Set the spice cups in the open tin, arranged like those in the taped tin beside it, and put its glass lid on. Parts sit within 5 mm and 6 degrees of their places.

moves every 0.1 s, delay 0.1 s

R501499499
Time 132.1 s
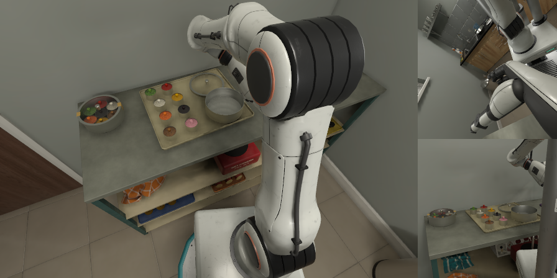C556 R561597366597521511502537407136t521485675i530648677m506649678r482650673l460647646e525537299

Ri499500500m500497500
Ri497500500m500473498r500485502l500497502
Ri494500500m501438479r501441491l502469509
Ri493500499m502425446r502417458l509424494
Rm503448440r503433425l510416454
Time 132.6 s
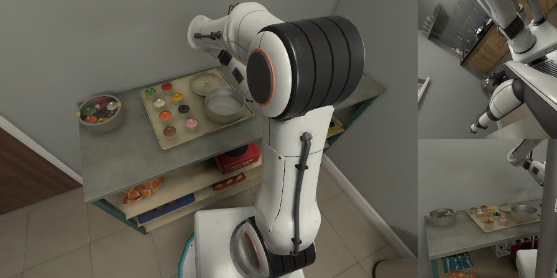C556 R561597366597521511502537407117t521484675i525648677m506597664r483604669l462624654e525537299

Rm502479459r502471437l506449436
Rm501496485l501487453
Rm500499491r501500493l500501482
Ri500501500r500501497l501501493
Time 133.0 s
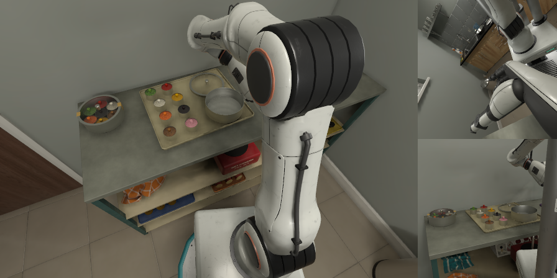C556 R561597366597521511502537407097t521484675i522643678m509562612r485557597l469554593e525537299

R499504496501501502500t500506501i500496500l501501495
R496511491502504504500t500511501i500490500
R494517487502506506500t500514501i500488500
R492521484503508508500t500513500i500489500
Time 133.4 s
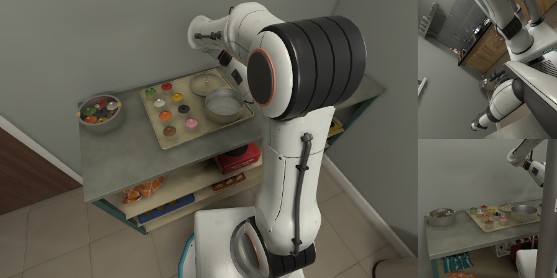C556 R560599364597524509499538408087t522491676i522637678m509562606r486557594l470555585e526537299

R488523482504510509500t500512500i500488500
R485526480504511510500t500512500i500489500
R482528479504512511500t500512500i500489500
R480528480505513512500t500511500i500489500
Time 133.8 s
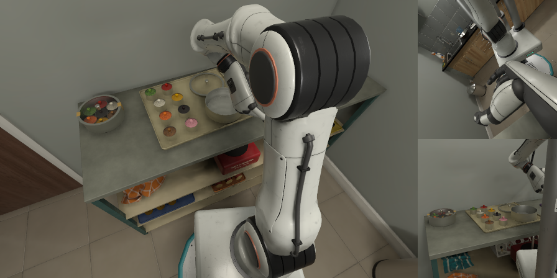C556 R554610356594535497481542411063t522508677i522621678m509562606r486557594l470555585e526536299

R478525481505513512500t500510500i500488500
R477524482505514511500t500510500i500488500
R475523484505514511500t500510500i500488500
R474522485505514511500t500510500i500488500
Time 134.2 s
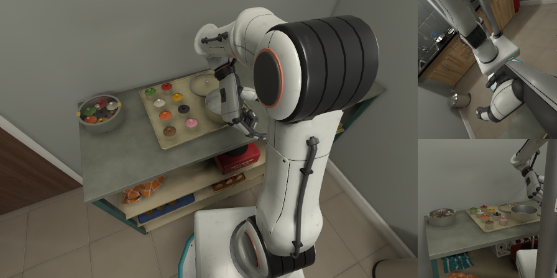C556 R542624346583552480455543422039t522523677i522605678m509562606r486557594l470555585e527536297

R473520487504515511500t500510500i500487500
R473518488504515510500t500510500i500487500
R472517490504515510500t500511500i500494500
R471515492505515510500t500511500i500495500
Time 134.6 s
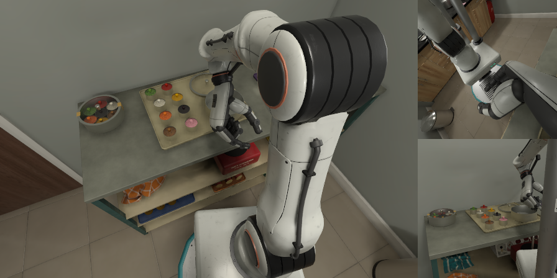C556 R529634340569564467433540437018t522536677i522589679m509562606r486557594l470555585e528535296

R471513494505515509500t500503500i500497499
R472512496504515509500t500498499i500496499m500500499r500500499
R471511498504516509500t500502500i500499500m500501500r500499500
R472509499504516508500t500504500
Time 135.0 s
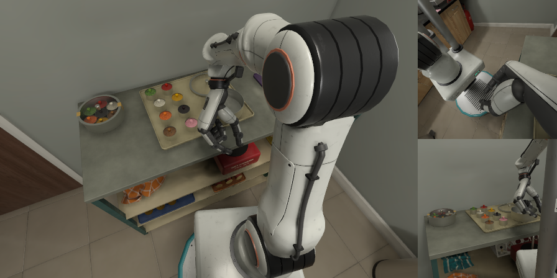C556 R515641337552574457416534457011t522541676i523585678m509562605r486557593l470555584e529534294

R472508501504516508500
R473507503503516508500t500501500i500499500
R474506505503516507500m500499499r500501499l500501499
R475504507503516506500t499502500i499501500m500499500r500501500l501500500
